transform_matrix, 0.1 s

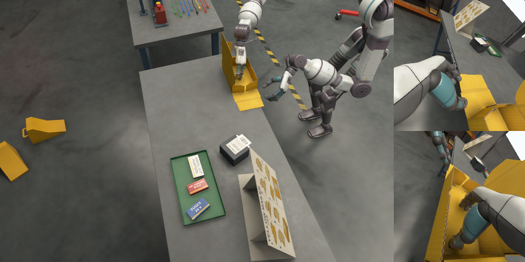R 751 -35 822, 12 -3 -99, 32 95 1, 101, tips 20 -3 153, 29 120 154, 6 117 154. L 655 212 846, 80 -22 -55, -11 -97 22, 55, tips 22 -20 153, 30 -96 154, 6 -96 154. Base. Camera 1248 1320 2149, -7 -58 -81, -97 22 -8
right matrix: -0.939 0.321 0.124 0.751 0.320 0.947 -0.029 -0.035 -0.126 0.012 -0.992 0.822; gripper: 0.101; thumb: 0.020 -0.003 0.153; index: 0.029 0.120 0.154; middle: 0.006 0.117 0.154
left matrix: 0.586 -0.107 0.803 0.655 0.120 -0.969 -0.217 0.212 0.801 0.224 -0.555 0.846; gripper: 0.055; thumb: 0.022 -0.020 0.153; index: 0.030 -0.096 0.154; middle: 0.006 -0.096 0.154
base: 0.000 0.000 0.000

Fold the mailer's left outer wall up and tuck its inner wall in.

right matrix: -0.939 0.322 0.119 0.751 0.320 0.947 -0.032 -0.038 -0.123 0.008 -0.992 0.806; gripper: 0.087; thumb: 0.021 0.001 0.153; index: 0.030 0.116 0.155
left matrix: 0.549 0.102 0.830 0.654 0.367 -0.921 -0.130 0.213 0.751 0.376 -0.543 0.839; gripper: 0.056; thumb: 0.021 -0.020 0.153; index: 0.030 -0.096 0.155
